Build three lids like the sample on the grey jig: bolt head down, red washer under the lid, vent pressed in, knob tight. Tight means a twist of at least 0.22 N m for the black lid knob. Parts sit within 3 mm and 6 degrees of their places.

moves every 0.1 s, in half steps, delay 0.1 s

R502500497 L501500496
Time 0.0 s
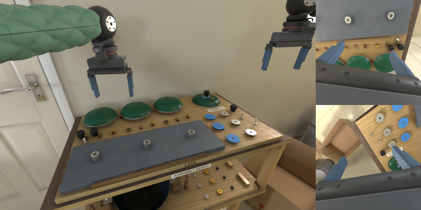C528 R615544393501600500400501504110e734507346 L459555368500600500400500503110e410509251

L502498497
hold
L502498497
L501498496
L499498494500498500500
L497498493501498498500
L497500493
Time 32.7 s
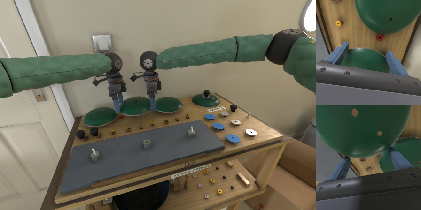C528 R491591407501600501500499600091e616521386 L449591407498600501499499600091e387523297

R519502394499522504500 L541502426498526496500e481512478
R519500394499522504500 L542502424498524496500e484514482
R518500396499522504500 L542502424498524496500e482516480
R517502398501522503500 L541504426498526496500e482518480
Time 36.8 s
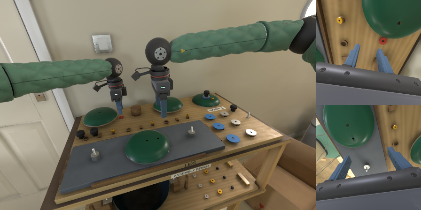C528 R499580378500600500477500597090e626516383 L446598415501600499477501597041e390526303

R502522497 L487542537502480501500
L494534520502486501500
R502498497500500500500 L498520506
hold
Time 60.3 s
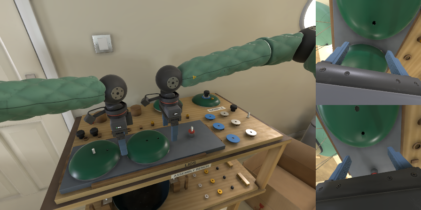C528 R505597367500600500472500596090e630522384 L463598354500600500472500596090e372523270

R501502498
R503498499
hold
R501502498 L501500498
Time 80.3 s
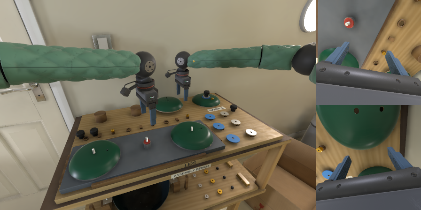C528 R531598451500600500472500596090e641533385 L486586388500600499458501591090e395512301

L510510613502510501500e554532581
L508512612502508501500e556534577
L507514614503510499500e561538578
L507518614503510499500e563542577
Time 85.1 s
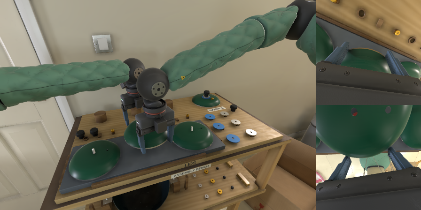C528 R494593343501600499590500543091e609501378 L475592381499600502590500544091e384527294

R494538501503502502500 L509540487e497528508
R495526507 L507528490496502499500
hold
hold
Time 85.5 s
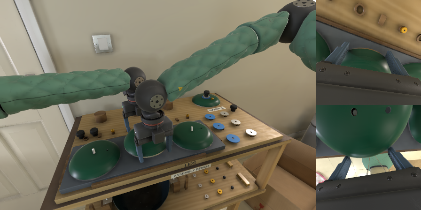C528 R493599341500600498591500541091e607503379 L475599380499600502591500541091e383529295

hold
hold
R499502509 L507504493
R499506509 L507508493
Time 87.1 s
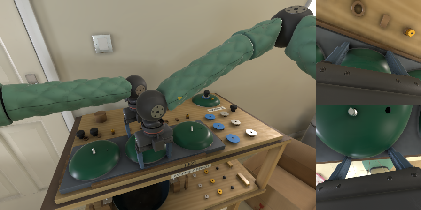C528 R493606341500600499591500541091e605506380 L475606380499600502591500541091e383533296

R506494492 L502496504
R507476493502496501500 L500484507498496499500
R510458500502494501500 L497472508498490499500
R520440514502492501500 L495462514498482499500e507488505
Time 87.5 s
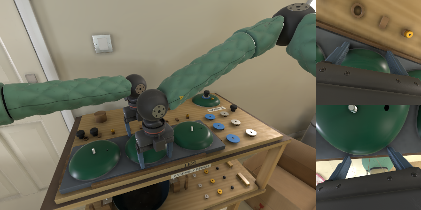C528 R494601341500600500590500543090e607504379 L474603381500600500589500545090e383532296

R535436531500490500460 L496462524500476500460
R554448552500486500460 L505464539500472500460
R570464572500484500460e585516503 L517472550500468500460
R577478579500484500500 L530482552499466502460
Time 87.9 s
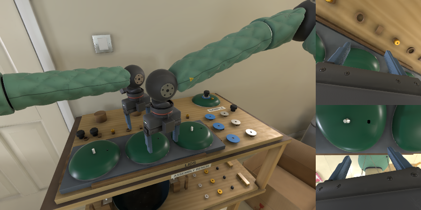C528 R506591353499600500585501552090e623503378 L476596390500600500578500563052e387528300

R576480581500486500500 L538490548499466502468
R576482581501486498500 L543502544500468500500
R573480581501484498461e575528496 L543510539503468499500e542508553
R572480583500484500500e571528493 L537524530502470501500e536512546
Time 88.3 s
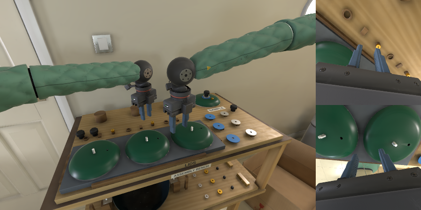C528 R521588370500600500579500561046e643507376 L484598399500600500560500580030e395527309

R569480583500484500500 L530530520500472500500e531520540
R568480588502484501500 L519534511500478500500e518522527
R564478590503484499500 L509524504500484500500e511524520
R562478591501486498500 L504512501e507520515
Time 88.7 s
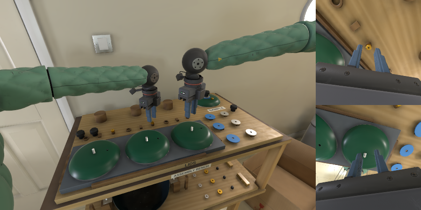C528 R534584388500600500571500570030e659512373 L487604402500600499548501588030e399528314

R559478591501486498500
R553482585500486500500
R546490575502488501500
R532506556502490501500
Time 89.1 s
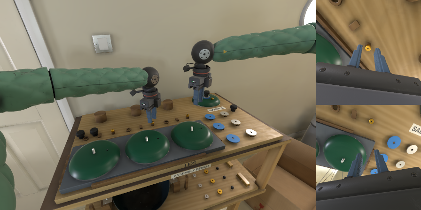C528 R544581404500600500565501576030e667516371 L487604402500600500548500587030e399528314

R519520530501492498500
R509518511
hold
hold
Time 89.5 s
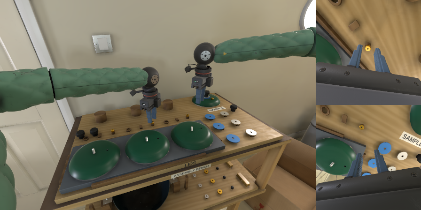C528 R546584408500600500563500578030e668518371 L487604402500600500549500587030e399528314

hold
L504508498
L504520498
L502520497
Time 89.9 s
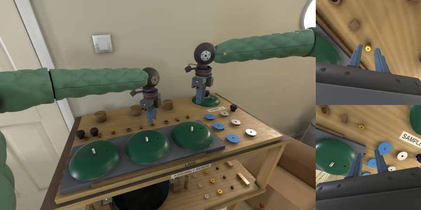C528 R546584408500600500563500578030e668518371 L488606402500600500549500587030e399530314

L502510497
R501498498
hold
L503498499502500501478
hold
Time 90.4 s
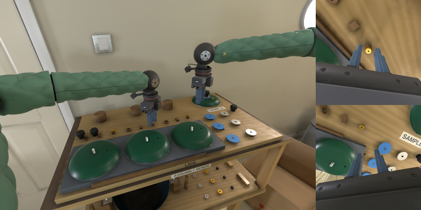C528 R546584408500600500563500578030e668518371 L487608401500600500549500587030e399530314

hold
hold
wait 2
R501500498 L502496497500498500500
R492510504499494502500 L502482497500496500500
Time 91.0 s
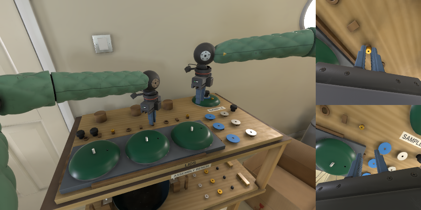C528 R546584408500600500563500578030e667518371 L488608401500600500548500588014e399530314

R480526511499488502500e463514523 L503468495500492500500
R467542516502484501500 L506458485500484500500
R459552521502480501500 L508456471500476500500e498482492
R459558521500476500500 L510458456500470500500e495480487
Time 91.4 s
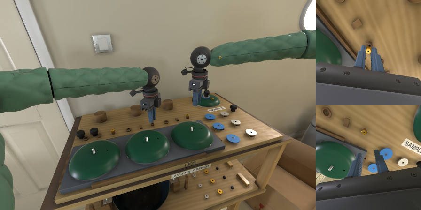C528 R540591411500600500555500583030e661521375 L488602399500600500541500591014e398526312

R465560520500476500500 L513460446500468500500e491482482
R475552512502482501500 L514468437500466500500e487486479
R487540505502486501500 L516472434498464499500e487488479
R496518502 L517476432498464499500e488490482
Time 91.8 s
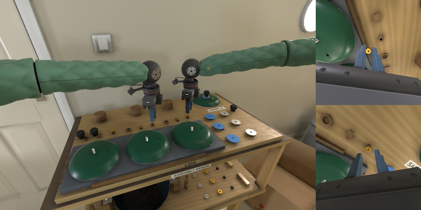C528 R533603415500600500541500591030e655526379 L490594386500600501515499599014e395520306

R503506499 L515480432500466500500e488494482
L515484432500466500500e487492479
L515488432498466499500e491492482
L514494437498468499500
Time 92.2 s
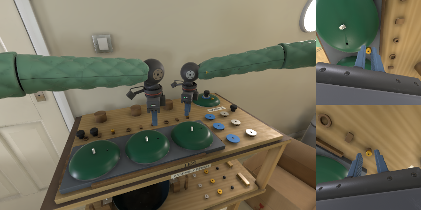C528 R533604415500600500540500591030e654527380 L493591374500600501493499600014e392516300

L514498444499472502500
L511508459499478502500
L508512474500484500500
L505510489
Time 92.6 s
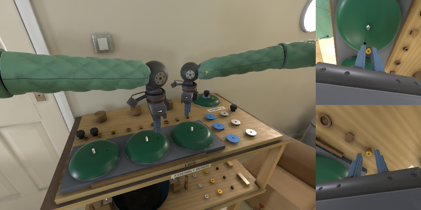C528 R533604415500600500540500591030e654527380 L495592364500600500474499597014e391515297

hold
hold
L501498498500500500500
L501500498
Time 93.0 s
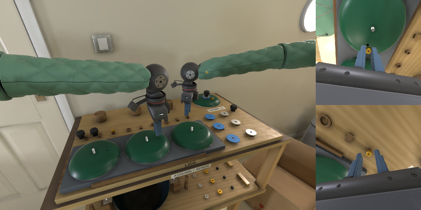C528 R533604415500600500540500591030e654527380 L495593364500600501472500596014e390515297

L504510498
L505522496
L505522496
L502516497
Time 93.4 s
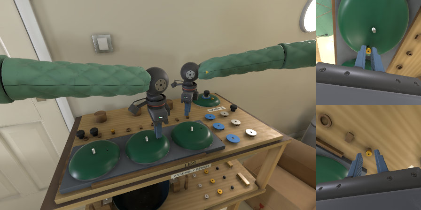C528 R533604415500600500540500591030e654527380 L495597363500600500472500596014e390517298

L502510497e503510509
L504508498
L503504499
hold
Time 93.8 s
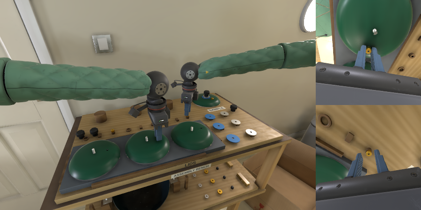C528 R533604415500600500541500591030e654527380 L495599363500600500472500596014e390517299

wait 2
L502502501
hold
L501502503
hold
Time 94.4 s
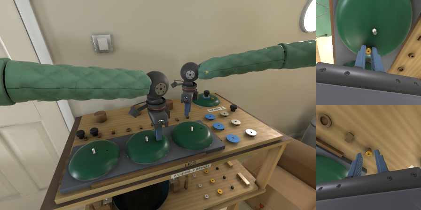C528 R533604415500600500541500591030e654527380 L495599363500600500472500596014e390517299

L502502501500500500510
hold
hold
hold
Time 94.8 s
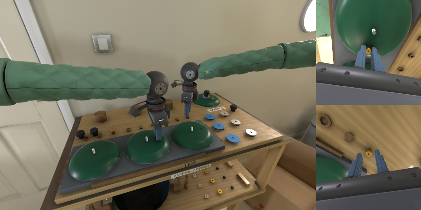C528 R533604415500600500540500591030e654527380 L495599364500600500472500596024e390517299

L504494498
L504484498
L501476498
L501478498
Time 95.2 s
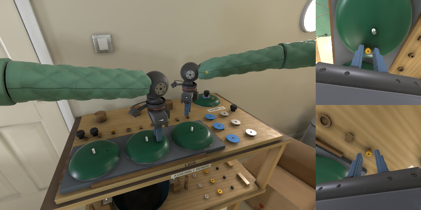C528 R533604415500600500540500591030e654527380 L495598364500600500472500596024e390516298

L501488498
L503494499
hold
L504498498
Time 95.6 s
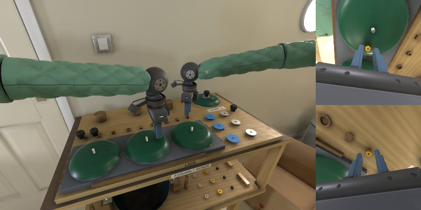C528 R533604415500600500541500591030e654527380 L495595364500600500472500596024e390516298

L504498498500500500476
hold
hold
hold
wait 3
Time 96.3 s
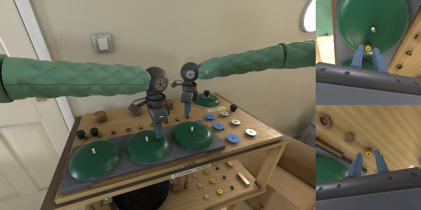C528 R533604415500600500540500591030e654527380 L495595364500600500472500596000e390516298

hold
L501500498
L501506498
L501514498
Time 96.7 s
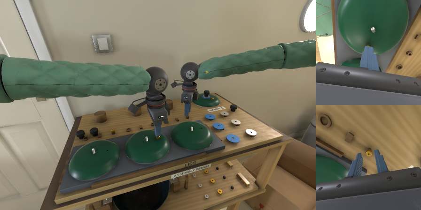C528 R533604415500600500540500591030e654527380 L495596364500600500472500596000e390516298

L504518498
L504518498
L504522498
L504526498
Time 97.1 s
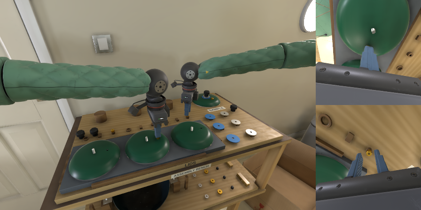C528 R533604415500600500540500591030e654527380 L495597364500600501472499596000e390517298

L504528498e504518512
hold
hold
hold
